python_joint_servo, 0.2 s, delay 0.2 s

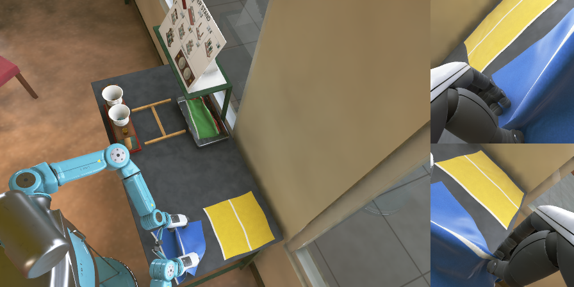R joints 45 31 -60 113 18 -87 62, 480 -122 92, 1 0 -100, 100 -1 1, 0, tips 17 38 123, 17 53 124, 4 45 125. L joints 80 17 -114 91 32 -63 101, 501 49 16, -1 0 -100, -100 1 1, 34, tips 15 -20 125, 21 -70 126, 4 -69 125. Torso joints 356. Base. Camera 344 -339 1500, 28 42 -86, 91 -39 10
right.servo_j([0.791, 0.548, -1.042, 1.968, 0.308, -1.513, 1.087])
right.gripper.move(0.000)
right.move_thumb(0.017, 0.038, 0.123)
right.move_index(0.017, 0.053, 0.124)
right.move_middle(0.004, 0.045, 0.125)
left.servo_j([1.398, 0.289, -1.996, 1.588, 0.554, -1.105, 1.760])
left.gripper.move(0.034)
left.move_thumb(0.015, -0.020, 0.125)
left.move_index(0.021, -0.070, 0.126)
left.move_middle(0.004, -0.069, 0.125)
torso.move(0.356)
base.move(0.000, 0.000, 0.000)

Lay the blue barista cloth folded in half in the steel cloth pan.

right.move_thumb(0.018, 0.062, 0.113)
right.move_index(0.020, 0.037, 0.117)
right.move_middle(0.005, 0.037, 0.120)
left.servo_j([1.393, 0.283, -1.995, 1.561, 0.566, -1.087, 1.743])
left.gripper.move(0.017)
left.move_thumb(0.015, -0.031, 0.124)
left.move_index(0.021, -0.064, 0.125)
left.move_middle(0.004, -0.061, 0.125)
